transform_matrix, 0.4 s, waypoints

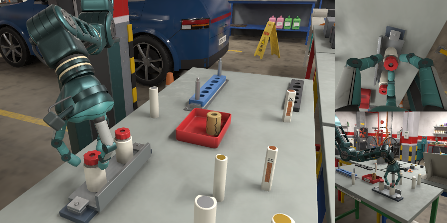R 457 -284 945, 0 0 -100, -99 -11 0, 46, tips 0 -31 152, 27 16 152, -27 16 152. Base. Camera 894 -466 1246, -69 59 -42, 66 75 -2
matrix: 0.107 -0.994 -0.003 0.457 -0.994 -0.107 -0.003 -0.284 0.003 0.003 -1.000 0.945; gripper: 0.046; thumb: 0.000 -0.031 0.152; index: 0.027 0.016 0.152; middle: -0.027 0.016 0.152
base: 0.000 0.000 0.000

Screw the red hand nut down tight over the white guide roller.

matrix: 0.776 -0.631 0.002 0.457 -0.631 -0.776 -0.001 -0.285 0.003 -0.001 -1.000 0.946; gripper: 0.025; thumb: 0.000 -0.020 0.150; index: 0.014 0.008 0.149; middle: -0.015 0.008 0.148
